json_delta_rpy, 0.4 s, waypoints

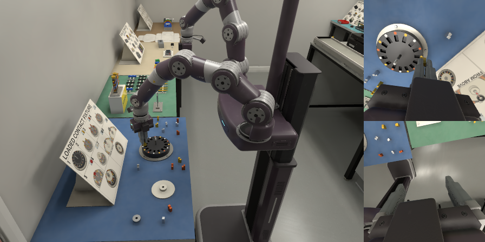R 273 -441 321, -1 0 -100, 0 -100 0, 94. L 505 -14 110, 1 0 -100, 88 48 1, 7. Base. Camera 374 963 877, -4 -83 -56, -100 5 0

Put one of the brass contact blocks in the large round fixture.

{"right": {"position": {"x": 0.5, "y": 0.9, "z": 0.1}}, "left": {"position": {"x": -5.5, "y": -22.2, "z": -26.4}, "rotation": {"roll": -0.5, "pitch": -0.1, "yaw": 6.4}, "grip": 0.00}, "base": {"forward": 0.0, "left": -0.1, "turn_left": 0.0}}
